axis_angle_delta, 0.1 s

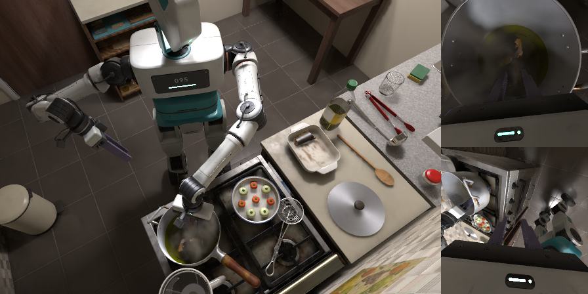R 344 -239 1103, 20 46 -86, -84 -38 -40, 40. L 603 -31 954, 18 -9 -98, -44 -90 0, 41. Base. Camera 846 41 1978, -48 7 -88, 16 99 -1

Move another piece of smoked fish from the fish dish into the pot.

left position: 0.0 0.0 0.0; gripper: 3.9
base: 0.0 0.0 0.0
